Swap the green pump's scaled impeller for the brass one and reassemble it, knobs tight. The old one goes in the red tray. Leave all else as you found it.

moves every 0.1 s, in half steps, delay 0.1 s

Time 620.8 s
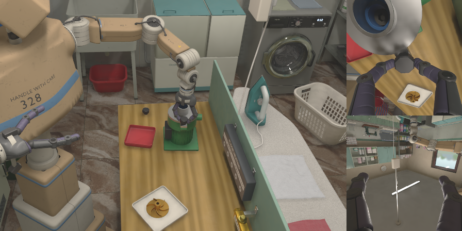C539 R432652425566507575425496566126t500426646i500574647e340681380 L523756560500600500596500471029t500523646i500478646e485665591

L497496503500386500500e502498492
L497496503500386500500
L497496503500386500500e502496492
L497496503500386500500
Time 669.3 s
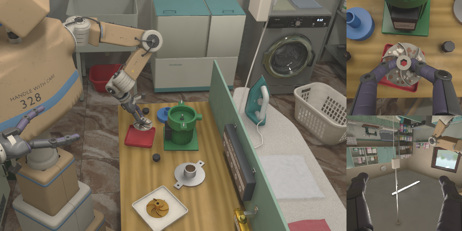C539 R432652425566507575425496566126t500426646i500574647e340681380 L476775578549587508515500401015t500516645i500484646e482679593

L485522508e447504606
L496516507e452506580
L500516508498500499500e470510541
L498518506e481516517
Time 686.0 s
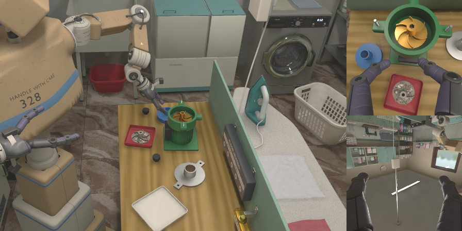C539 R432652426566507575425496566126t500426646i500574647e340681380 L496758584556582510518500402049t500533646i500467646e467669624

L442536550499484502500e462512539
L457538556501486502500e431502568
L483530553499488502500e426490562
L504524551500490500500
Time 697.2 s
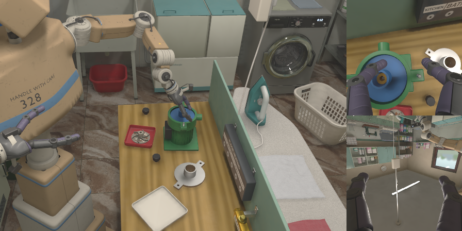C539 R432652425566507575425496566126t500426646i500574647e340681380 L531754566555584499498500400063t500540646i500460646e474672614

L512534406499522496500
L507540409499522496500
L498550410499522498500
L492554417499522498500e512532435
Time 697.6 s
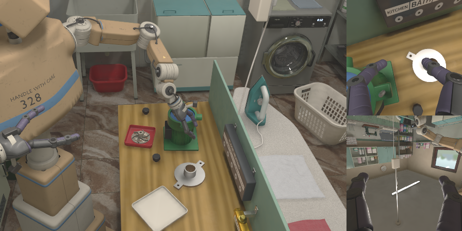C539 R432651425566507575425496566126t500426646i500574647e340681380 L535762545556583490482500402063t500540646i500460646e480678601

L488562426499520498500
L485566435499518498500
L483568451499516498500
L485560471499512498500
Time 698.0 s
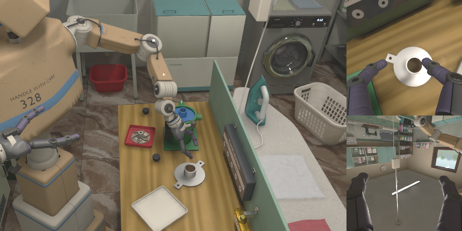C539 R432652425566507575425496566126t500426646i500574647e339681380 L533775528554582482468500405063t500540646i500460646e481686588

L492548485499508498500
L495534496499506498500
L498518501498504499500
hold
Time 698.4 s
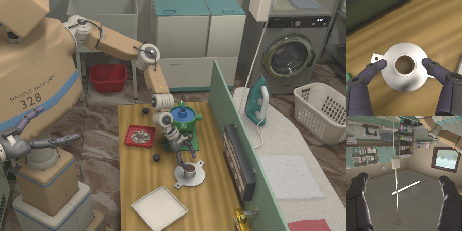C539 R432652425566507575425496566126t500426646i500574647e339681380 L531786523554581478462501408063t500540646i500460646e480692582

hold
hold
L498520501
L496542501
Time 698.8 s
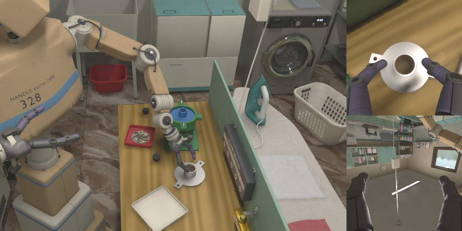C539 R432652425566507575425496566126t500426646i500574647e339681380 L531787523554581477461500408063t500540646i500460646e479693582

L496544501
L498536501
L499518502
hold
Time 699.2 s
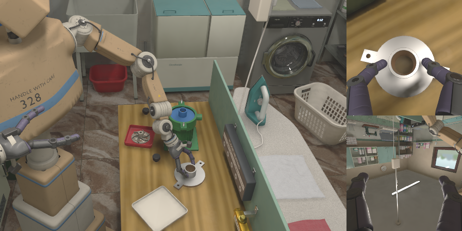C539 R432652425566507575425496566126t500426646i500574647e339681380 L531796523554581477461500408063t500540646i500460646e477698577

hold
L499498504t500494500i500506500
Lt500497500i500504500
Lt500489499i500517498
Lt500495500i500505500
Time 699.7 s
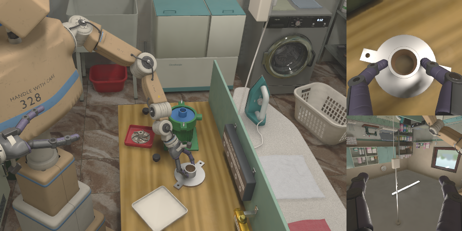C539 R432652425566507575425496566126t500426646i500574647e339681380 L531797523554581477461500408056t500537646i500464646e477699577

Lt500496500i500500501
Lt500493499i500512498
Lt500482496i500528492
Lt500473491i500541483
hold
Lt500472490i500541483
hold
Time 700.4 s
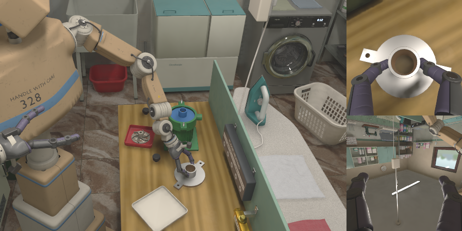C539 R432652425566507575425496566126t500426646i500574647e339681380 L531797523554581477461500408046t500531646i500469646e477699577

hold
L498470501500498500500
L499440504500494500500
L504410507500488500500
L504390514500482500500
L506380523500478500500
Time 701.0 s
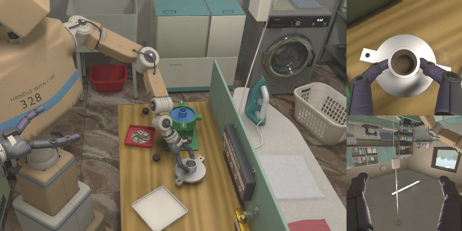C539 R432652425566507575425496566126t500426646i500574647e339681380 L531787524554581480465500406046t500531646i500469646e479693581

L508380531501476498500
L509390542500476500500
L512392553500476500500
L508402567500474500500
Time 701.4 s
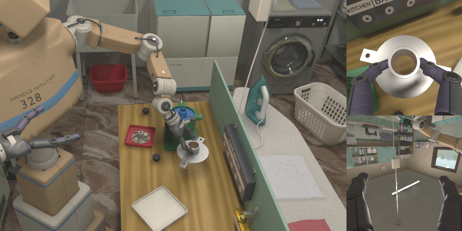C539 R432652425566507575425496566126t500426646i500574647e339681380 L533764530557581488480500402046t500531646i500469646e482682589

L505408576500472500500
L501420585502472501500
L494432594502474501500e493458540
L486448602501474498500e486452548
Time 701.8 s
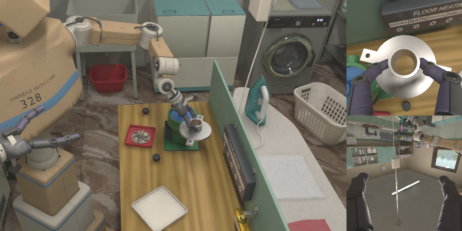C539 R432651425566507575425496566126t500426646i500574647e339681380 L534746545558581499499499400046t500531646i500469646e482674597

L475462609501474498500e480450557
L465482609502474501500e477458552
L456502604501476502500e474474555
L456524583500480500500e475496545
